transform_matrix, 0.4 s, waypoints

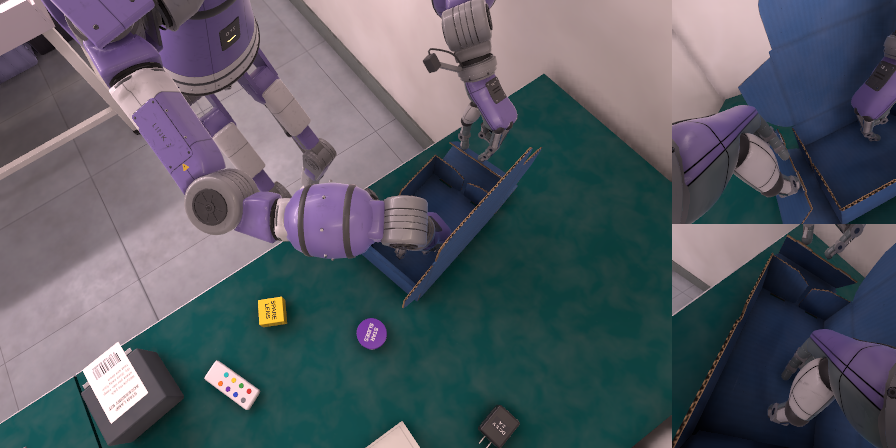R 571 -63 25, -7 -30 -95, 23 92 -30, 22, tips 15 21 125, 15 73 125, 6 43 74, -10 40 66. L 550 144 108, 5 -27 -96, -100 7 -7, 15, tips 16 -25 125, 16 -66 126, 6 -44 68, -10 -41 60. Base. Camera 709 -308 830, -33 21 -92, 73 68 -10
right matrix: -0.970 0.234 -0.070 0.571 0.244 0.923 -0.296 -0.063 -0.004 -0.304 -0.953 0.025; gripper: 0.022; thumb: 0.015 0.021 0.125; index: 0.015 0.073 0.125; middle: 0.006 0.043 0.074; ring: -0.010 0.040 0.066
left matrix: -0.084 -0.995 0.048 0.550 -0.959 0.068 -0.274 0.144 0.269 -0.069 -0.961 0.108; gripper: 0.015; thumb: 0.016 -0.025 0.125; index: 0.016 -0.066 0.126; middle: 0.006 -0.044 0.068; ring: -0.010 -0.041 0.060
base: 0.000 0.000 0.000

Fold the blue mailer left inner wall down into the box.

right matrix: -0.970 0.232 -0.076 0.571 0.245 0.919 -0.308 -0.063 -0.002 -0.318 -0.948 0.015; gripper: 0.034; index: 0.012 0.098 0.125
left matrix: -0.178 -0.980 -0.091 0.532 -0.887 0.200 -0.415 0.214 0.425 0.007 -0.905 0.121; gripper: 0.048; thumb: 0.015 -0.003 0.124; index: 0.016 -0.091 0.125; middle: 0.006 -0.044 0.071; ring: -0.010 -0.040 0.065
base: 0.000 0.000 -0.001
